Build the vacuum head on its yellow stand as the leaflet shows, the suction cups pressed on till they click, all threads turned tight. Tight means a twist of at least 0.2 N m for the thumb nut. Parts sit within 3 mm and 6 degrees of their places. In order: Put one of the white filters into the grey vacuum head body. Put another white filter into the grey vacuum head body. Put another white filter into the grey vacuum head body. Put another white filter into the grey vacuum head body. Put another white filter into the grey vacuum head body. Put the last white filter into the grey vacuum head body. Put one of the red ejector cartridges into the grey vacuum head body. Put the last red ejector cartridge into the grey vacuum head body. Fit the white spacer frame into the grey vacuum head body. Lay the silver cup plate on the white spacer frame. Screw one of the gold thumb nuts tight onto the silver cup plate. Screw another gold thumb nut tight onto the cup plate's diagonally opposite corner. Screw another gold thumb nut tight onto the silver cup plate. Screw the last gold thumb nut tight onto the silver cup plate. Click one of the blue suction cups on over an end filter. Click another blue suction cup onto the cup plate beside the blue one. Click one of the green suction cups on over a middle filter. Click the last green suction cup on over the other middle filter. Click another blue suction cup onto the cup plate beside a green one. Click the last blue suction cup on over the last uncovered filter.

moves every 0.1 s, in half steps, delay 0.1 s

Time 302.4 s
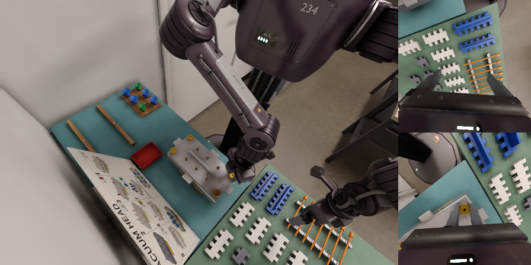C556 R548661312500600500523500403023e499548350 L597642277500600500592500540110e660539299

R499498504500602500500
R499498504500606500500
R499498504500606500500
R499498504500606500500
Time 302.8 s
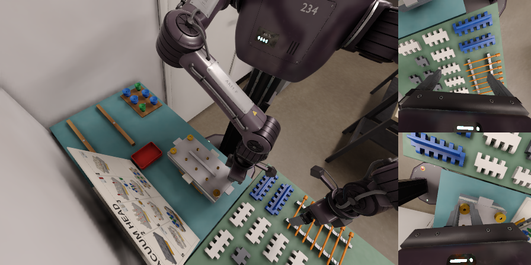C556 R548661312500600500443500418023e495558352 L597642277500600500592500540110e660539299

R499498504500606500500
R499498504500606500500
R499498504500606500500
R499498504500604500500e501516504
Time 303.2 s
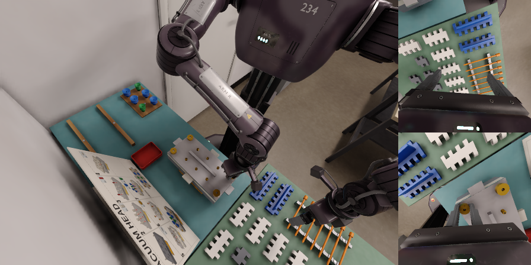C556 R547661312500600500403500474023e493564354 L597642277500600500592500540110e660539299

R499498504500606500500e503506501
R499498504499606498500e500500500
R499498504499606498500e503498497
R499498504500606500500e504502499
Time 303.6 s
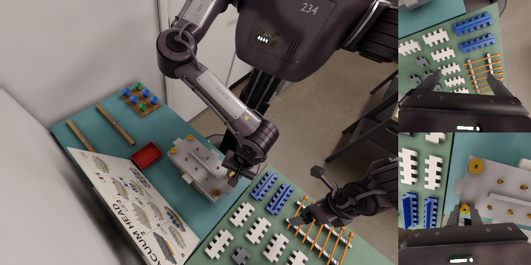C556 R547661312500600500415500552023e493566355 L597642277500600500592500540110e660539299

R499498504500606500500e504500499
R499498504500606500500e504502499
R499498504500606500500e502498499
R499498504500606500500e504498499
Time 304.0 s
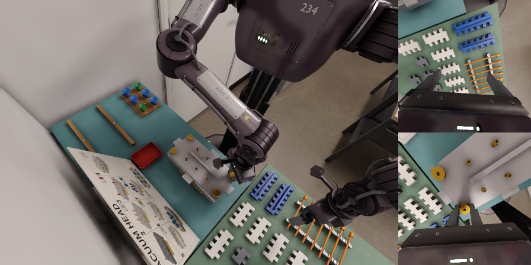C556 R547661312500600500488500599023e493566355 L597642277500600500592500540110e660539299

R499498504500606500500e504500499
R499500504500606500500e505496496
R499500504500604500500e504502499
R499500504500606500500e504500499
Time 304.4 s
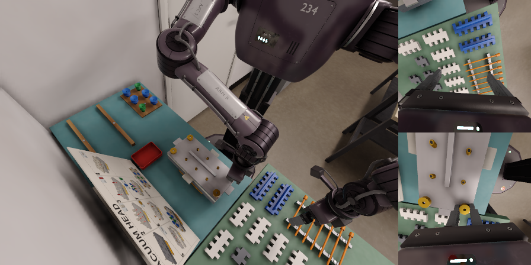C556 R547661312500600500564500577023e493566355 L597642277500600500592500540110e660539299

R499500504500606500500e504500499
R499500504500606500500e501504502
R499500504500606500500
R499500504500606500500e501524508
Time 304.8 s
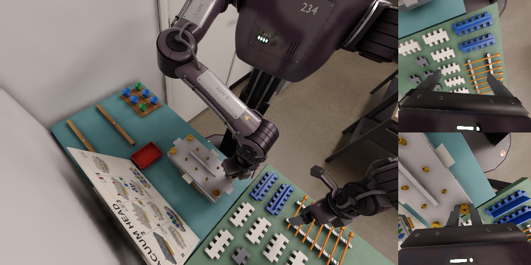C556 R547661312500600500600500507023e493568355 L597642277500600500592500540110e660539299

R499500504500582500500
R499500504500540500500
hold
hold
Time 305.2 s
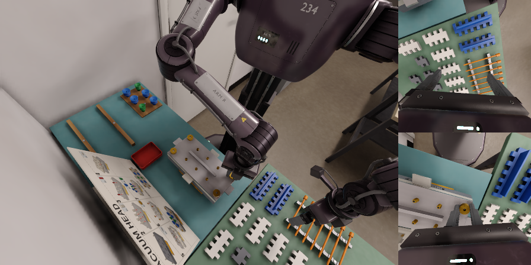C556 R547661312500600500592500461023e493570356 L597642277500600500592500540110e660539299

R499500504500500500512
hold
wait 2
R499498503
hold
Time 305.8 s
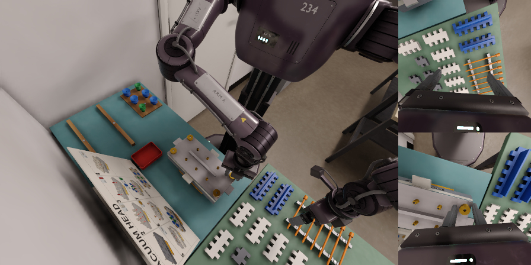C556 R548661313500600500592500461035e493570356 L597642277500600500592500540110e660539299

R500498500500496500500
R501498502500472500500
R499498503498446501500
R499498503497420499500
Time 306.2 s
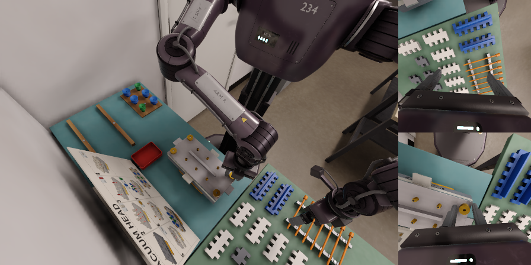C556 R548661312500600500595500469035e493570356 L597642277500600500592500540110e660539299

R499498504499402498500e504470488
R499498503500396500500
R499498503500394500500
R501498502500394500500
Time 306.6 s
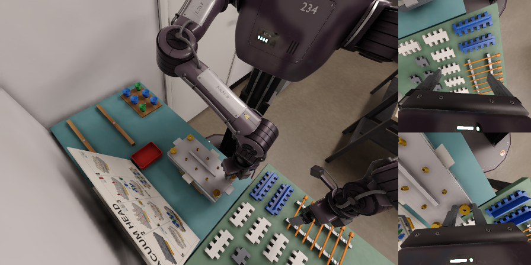C556 R547661312500600500593500537035e493564354 L597642277500600500592500540110e660539299

R499498503498394501500e512466487
R499498504498396501500
R499498504500396500500e517462488
R501498502500394500500
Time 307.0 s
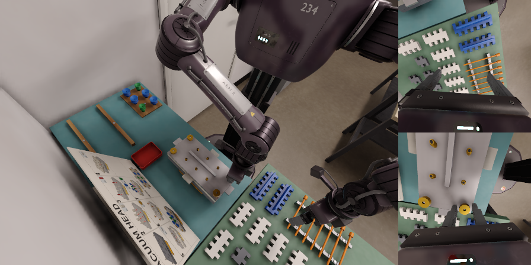C556 R547661312500600500538500593035e495557352 L597642277500600500592500540110e660539299

R499498503500394500500
R499498503500394500500
R499498503498394501500e515478495
R499498503498394501500e506496498
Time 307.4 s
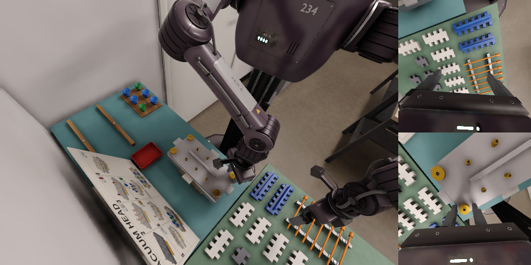C556 R547661312500600500459500591035e499549349 L597642277500600500592500540110e660539299

R499498504500394500500e502504499
R499498503500396500500e504502499
R499498503500396500500e504502499
R501498502500394500500e504504499
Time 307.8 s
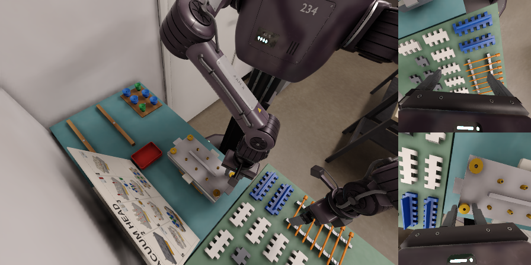C556 R547661312500600500406500534035e499548349 L597642277500600500592500540110e660539299

R501498502500394500500e502506499
R499498503500394500500e502500499 Le499504498
R499498504500394500500e502498499 Le497500497
R499498504499394498500e500500500
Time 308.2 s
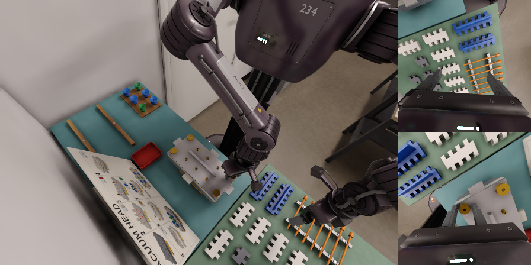C556 R547661312500600500411500455035e499548349 L597642277500600500592500540110e660539299

R499500504500394500500e500504500 Le494500496
R498498501498394501500e504500499
R501498502500394500500e504500499 Le497494497
R499498504500394500500e502502499
